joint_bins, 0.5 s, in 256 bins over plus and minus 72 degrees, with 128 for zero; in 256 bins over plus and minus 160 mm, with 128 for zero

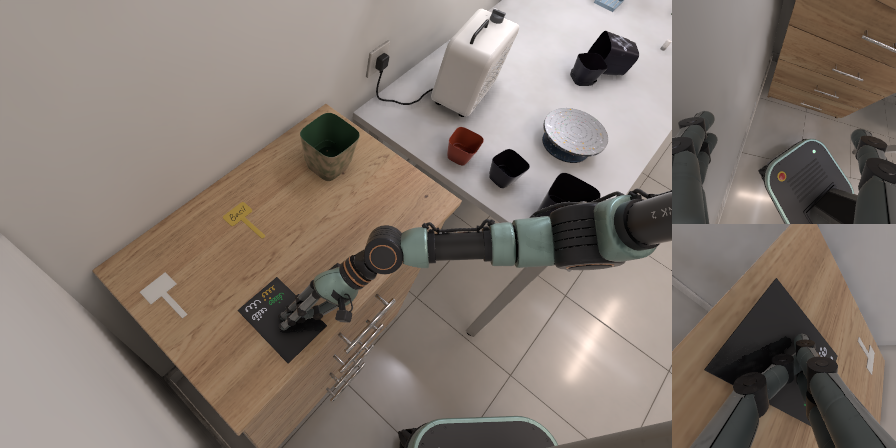R joints 3 19 70 57 -37 -30, 562 -314 862, 67 29 -68, 73 -11 67, 0, tips 0 16 141, 12 19 157, -12 18 157. L joints -36 17 107 57 -45 40, 303 194 869, 44 -52 -73, -57 -79 22, 126, tips 0 75 145, 12 -74 147, -12 -74 147. Torso joints 891. Camera 552 -9 1717, -8 -52 -85, -100 4 6

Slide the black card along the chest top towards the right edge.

117 140 133 147 130 120 0 128 128 128 128 128 128 128 132 129 128 128 128 128 128 128 255 128 128 128 128 128 128 128 128 128 128
